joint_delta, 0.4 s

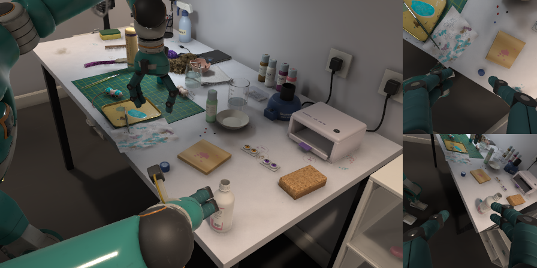R joints 96 68 -66 85 136 -63 -5, 564 -103 914, -7 78 -63, 87 36 34, 76, tips 0 -48 146, 12 46 147, -12 46 147. L joints 120 87 -84 124 -75 84 48, 428 244 916, 0 0 -100, 97 -23 0, 65, tips 0 43 146, 12 -39 147, -12 -39 147. Torso joints 381. Camera 649 -525 1373, -10 82 -57, 99 15 4

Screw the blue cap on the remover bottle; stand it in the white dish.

R299445608498566701561509t500496500i500505500m500505500 L486423461466457452887476t500482497i500514498m500514498
